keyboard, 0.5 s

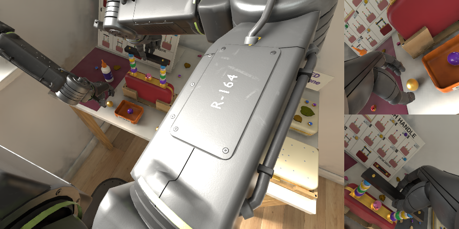R -64 394 449, 0 100 0, 41 0 91, 15, tips 12 25 105, 20 52 106, 4 52 106, -8 36 47, -19 35 42. L -237 603 411, 0 100 -1, -25 -1 -97, 45, tips 13 -11 104, 20 -68 105, 6 -68 105, -8 -34 55, -18 -33 50. Base. Camera 644, 4 87 50, 100 -4 0

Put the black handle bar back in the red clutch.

R> f3 x15 thumb -3 -12 6 index 1 6 3 middle 1 6 2
